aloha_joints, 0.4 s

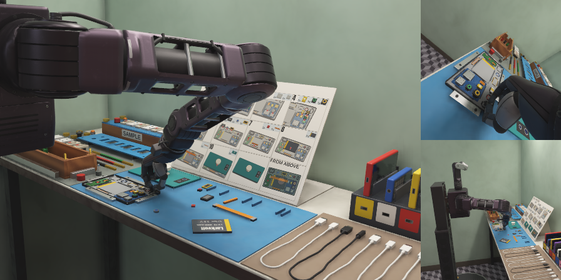R joints 88 25 -119 101 93 -25 -17, 427 41 11, 0 0 -100, 6 100 0, 0, tips 15 30 90, 15 47 92, 6 37 54, -8 35 48, -18 35 44. Torso joints 640. Base. Camera -247 -711 387, 74 63 -24, 65 -76 3
[1.529, 0.436, -2.085, 1.754, 1.625, -0.430, -0.299, 0.00, 0.015, 0.030, 0.090, 0.015, 0.047, 0.092, 0.006, 0.037, 0.054, -0.008, 0.035, 0.048, -0.018, 0.035, 0.044, 0.640, 0.000, 0.000, 0.000]

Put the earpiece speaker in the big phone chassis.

[1.519, 0.434, -2.083, 1.746, 1.625, -0.428, -0.310, 0.01, 0.016, 0.035, 0.088, 0.016, 0.043, 0.090, 0.006, 0.037, 0.054, -0.008, 0.035, 0.049, -0.018, 0.034, 0.044, 0.640, 0.000, 0.000, 0.001]
